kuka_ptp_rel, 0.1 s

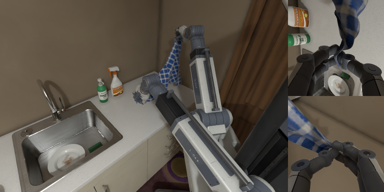R joints 78 135 21 0 -62 -28, 166 -703 1420, 20 -94 -28, 51 -14 85, 0, tips 0 -4 142, 12 2 146, -12 4 146. L joints -56 106 105 0 -70 11, 415 -366 1124, 33 -48 -81, -61 55 -57, 0, tips 0 7 144, 12 -2 146, -12 -2 146. Torso joints 666. Camera 323 340 1675, 6 -80 -60, -100 -7 -1

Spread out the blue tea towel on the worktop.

R: PTP_REL {A1 0.05, A2 -0.09, A3 1.2, A4 -3.30, A5 -2.54, A6 0.27}
L: PTP_REL {A1 0.17, A2 1.00, A3 -1.4, A4 0.19, A5 -1.41, A6 0.23}
